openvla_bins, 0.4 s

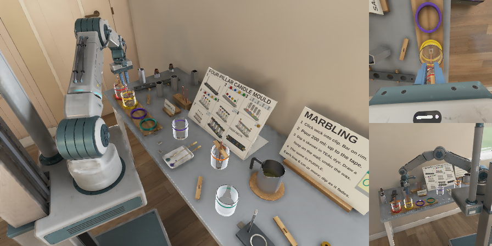R -340 -236 1225, 4 76 65, -82 40 -42, 16. Base. Camera 784, -2 -76 -65

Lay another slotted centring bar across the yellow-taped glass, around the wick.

170 119 149 143 147 155 36 128 128 128
